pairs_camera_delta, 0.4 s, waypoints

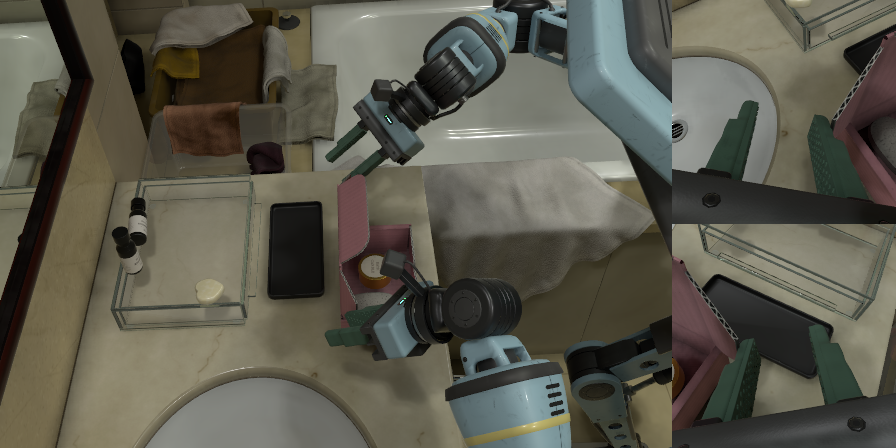R 10 -90 1196, -74 62 27, -54 -78 30, 38. L 13 137 1000, -74 20 65, 54 -41 74, 39. Base. Camera 970, -5 -66 -75

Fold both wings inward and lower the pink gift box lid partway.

R: position x=+14 y=+13 z=-9 rotation rx=-0.7 ry=+0.3 rz=-0.5 grip=+3 | L: position x=+15 y=-11 z=+11 rotation rx=+0.6 ry=-0.2 rz=-0.4 grip=+1 | base forward=+0 left=+0 turn_left=+0.0
